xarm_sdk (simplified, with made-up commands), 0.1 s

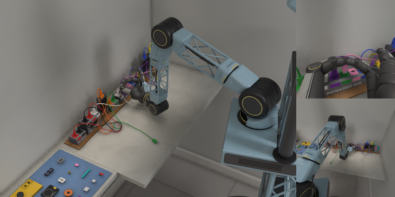R 780 -385 926, 83 -56 6, -56 -83 -2, 0, tips 0 -11 160, 30 99 175, 0 7 163, -30 97 175. Base. Camera 122 1434 2290, 22 -76 -61, -96 -27 -2
arm.set_servo_cartesian([779.6, -385.0, 926.2, -17.8, -86.6, 163.9])
arm.set_gripper_position(0)
arm.move_thumb(0.0, -10.7, 160.2)
arm.move_index(30.3, 99.4, 174.6)
arm.move_middle(0.0, 6.9, 162.8)
arm.move_ring(-30.3, 97.2, 175.2)
base.move(0.0, 0.0, 0.0)

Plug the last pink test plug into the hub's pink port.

arm.set_servo_cartesian([778.2, -390.6, 933.8, -15.5, -87.8, 162.0])
arm.set_gripper_position(3)
arm.move_thumb(0.0, 6.3, 147.2)
arm.move_index(30.3, 94.4, 176.6)
arm.move_middle(0.0, -20.1, 141.8)
arm.move_ring(-30.3, 90.2, 178.2)
base.move(0.1, 0.0, 0.0)
